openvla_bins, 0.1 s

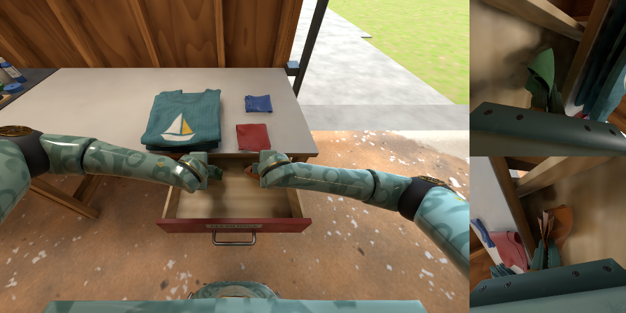R 100 36 602, 0 0 100, 0 100 0, 5. L -106 43 599, 1 1 100, -1 -100 1, 5. Base. Head 0 52. Camera 1296, 0 -62 -78

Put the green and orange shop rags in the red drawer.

128 136 128 124 128 128 0 127 135 128 121 128 128 16 128 128 128 128 128
